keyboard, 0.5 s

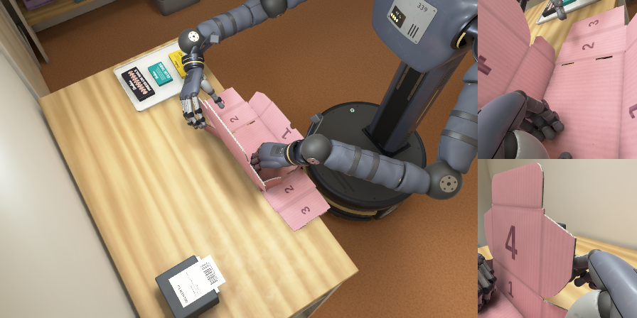R -87 1019 695, 51 67 -54, -47 -30 -83, 90, tips 15 -5 124, 21 102 125, 4 98 125, -13 99 122, -28 99 105. L 84 1095 574, -1 100 7, 95 4 -32, 26, tips 16 -31 122, 21 -73 125, 4 -70 124, -12 -75 121, -28 -77 109. Base. Camera 1891, -1 88 47, 100 1 0

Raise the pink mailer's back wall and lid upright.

R> a20 f30 s17 k6 e8 j18 x1 index 0 -1 1 L> z12
